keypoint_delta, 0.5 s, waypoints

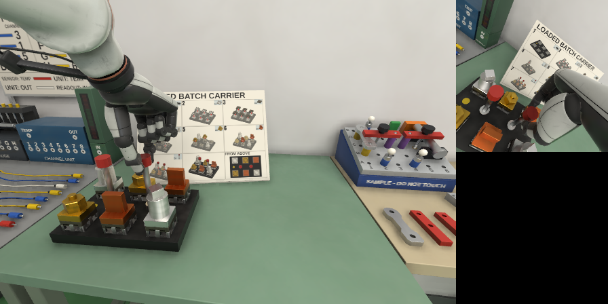R -186 200 422, 0 100 2, 10 -2 99, 15, tips 22 41 176, 22 91 178, 9 64 90, -14 60 81, -32 59 73. Base. Camera 1180, 0 40 92, 100 1 0

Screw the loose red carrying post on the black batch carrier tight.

R500502500501500510499501489t479508500i521493500m500499506r500500504l501499504
